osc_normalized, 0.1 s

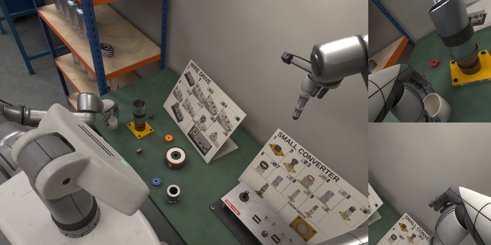R 646 -171 566, 0 0 -100, 100 0 0, 104, tips 9 -10 133, 25 112 135, 7 113 135, -11 113 131. L 502 532 52, 0 0 -100, -96 -28 0, 44, tips 14 -20 134, 25 -80 135, 7 -80 135, -11 -44 69. Base. Camera 9 -210 1048, 55 36 -75, 63 -77 9

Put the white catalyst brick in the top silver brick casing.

[0.000, 0.000, 0.000, 0.000, 0.000, 0.000, -1.00, 0.000, 0.000, 0.000, 0.000, 0.000, 0.000, 0.000, 0.000, 0.000, 0.000, 0.000, 0.000, 0.000, 0.000, 0.045, 0.000, 0.000, 0.000, 0.44, 0.000, 0.000, 0.000, 0.000, 0.000, 0.000, 0.000, 0.006, -0.006, 0.000, 0.000, -0.006, 0.000, 0.000, 0.000]
